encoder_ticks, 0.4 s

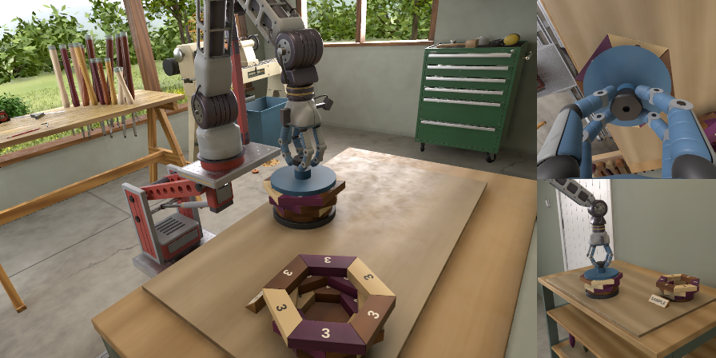R joints 16 15 114 -1 52 1, 739 -130 157, -1 0 -100, 96 -28 -1, 24, tips 19 -20 146, 18 20 146, -18 21 146, -18 -22 146. Torso joints 382. Base. Camera 1175 -736 472, -61 67 -43, 76 64 -8
2229,2219,3340,2042,2640,2058,24,19,-20,146,18,20,146,-18,21,146,-18,-22,146,382,0,0,2048

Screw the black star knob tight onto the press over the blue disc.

2230,2218,3340,2046,2636,2690,9,19,-16,145,18,16,145,-18,14,144,-18,-14,143,382,0,0,2048
